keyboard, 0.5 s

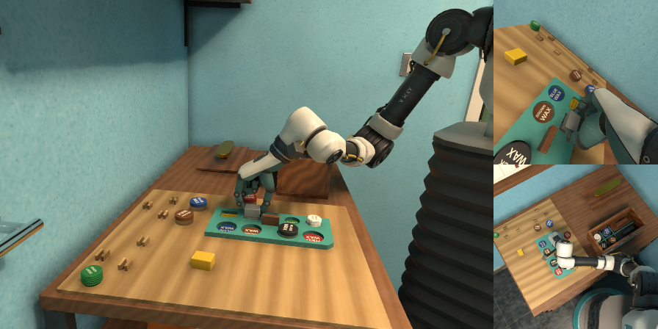R 30 348 720, 0 100 0, -99 1 13, 20, tips 15 23 124, 15 70 125, 7 45 62, -10 43 56, -22 41 51. Base. Camera 395, 2 32 95, 100 -5 0

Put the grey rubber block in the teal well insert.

> d1 f8 s1 x15
